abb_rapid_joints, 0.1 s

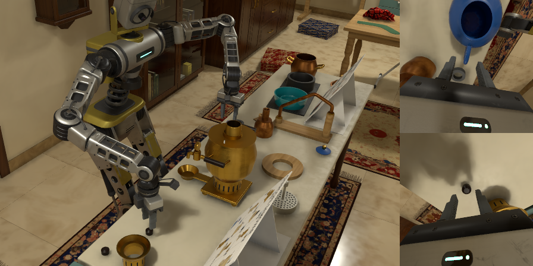R joints 61 68 -77 79 -98 74 -49, 441 -454 61, 0 0 -100, 87 -50 0, 42. L joints 100 58 -124 115 -96 65 -31, 378 259 94, -1 1 -100, -100 -2 1, 48. Torso joints 406. Base. Camera 1059 -1326 1056, -39 76 -52, 87 49 5
T_ROB_R: MoveAbsJ [61.2,67.8,-77.5,79.3,-97.8,73.9,-48.9], vmax, fine, tool0;
T_ROB_R: g_MoveTo 41.9;
T_ROB_L: MoveAbsJ [99.8,57.6,-124.0,115.1,-96.3,65.0,-31.4], vmax, fine, tool0;
T_ROB_L: g_MoveTo 47.9;
Set_torso [406.3];
Set_base [0.0,0.0,0.0];

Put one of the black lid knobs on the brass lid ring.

T_ROB_R: MoveAbsJ [58.7,65.8,-78.2,76.3,-98.3,70.5,-49.8], vmax, fine, tool0;
Set_base [-0.1,0.0,0.0];
